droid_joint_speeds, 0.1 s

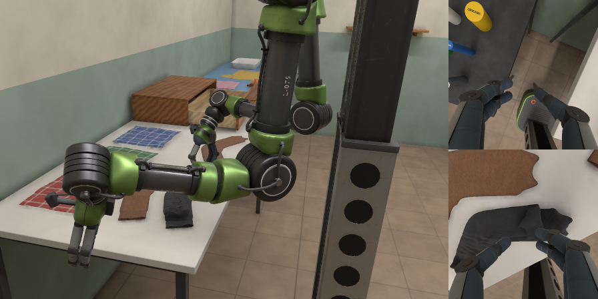R joints 26 -18 110 45 -86 96, 368 -259 81, 5 8 -100, -54 -83 -9, 39, tips 0 -29 146, 12 28 146, -12 28 147. L joints 36 -3 108 43 -105 77, 434 373 150, 20 6 -98, 26 -97 0, 34, tips 0 26 145, 12 -25 147, -12 -25 147. Torso joints 751. Base. Camera 21 938 642, 20 -91 -37, -97 -23 3

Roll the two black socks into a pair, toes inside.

[0.31, -0.01, -0.04, 0.01, -0.18, -0.25, 0.71, 0.000, 0.029, -0.005, 0.000, -0.016, -0.005, 0.000, -0.015, -0.005, 0.00, 0.00, 0.00, 0.00, 0.00, 0.00, 0.73, 0.000, 0.000, 0.000, 0.000, 0.000, 0.000, 0.000, 0.000, 0.000, 0.000, 0.000, 0.000, 0.00]
